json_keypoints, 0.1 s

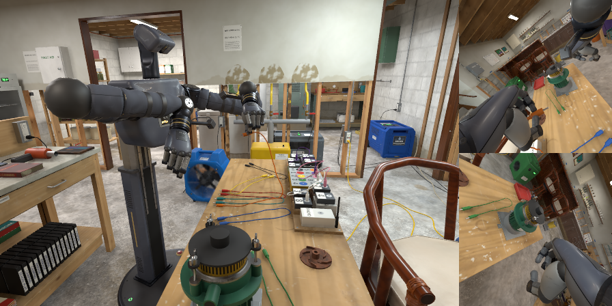R 396 -291 252, -23 -26 -94, 75 -66 0, 7, tips 18 31 107, 18 64 108, 7 43 74, -10 40 66, -21 39 60. L 505 -15 320, 13 -29 -95, -54 78 -32, 1, tips 17 -35 106, 19 -56 108, 6 -45 62, -10 -43 56, -22 -42 51. Base. Camera 873 -814 532, -47 83 -30, 88 48 -3
{"right": {"points": [423.4, -260.0, 364.8, 386.1, -281.7, 252.0, 406.6, -299.7, 252.0], "thumb": [17.8, 31.1, 106.5], "index": [17.7, 63.5, 107.7], "middle": [6.6, 43.2, 74.4], "ring": [-9.8, 40.1, 65.9], "little": [-21.3, 38.8, 59.8]}, "left": {"points": [489.1, 20.4, 433.8, 499.6, -6.6, 316.9, 510.7, -22.6, 323.4], "thumb": [17.4, -35.0, 105.5], "index": [18.6, -56.0, 107.6], "middle": [6.4, -45.0, 62.4], "ring": [-10.1, -43.3, 55.9], "little": [-21.8, -41.9, 50.9]}, "base": [0.0, 0.0, 0.000]}

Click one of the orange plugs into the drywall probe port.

{"right": {"points": [423.0, -260.0, 364.9, 385.8, -281.6, 252.1, 406.3, -299.7, 252.1], "thumb": [17.8, 30.3, 106.5], "index": [17.4, 63.8, 107.7], "middle": [6.6, 43.3, 74.6], "ring": [-9.8, 40.0, 65.7], "little": [-20.6, 38.9, 59.2]}, "left": {"points": [481.6, 36.5, 500.1, 507.3, 6.2, 386.5, 519.0, -7.9, 394.6], "thumb": [18.5, -41.0, 102.5], "index": [19.6, -51.0, 104.6], "middle": [6.4, -44.3, 63.3], "ring": [-10.1, -43.8, 55.9], "little": [-21.2, -41.1, 51.1]}}
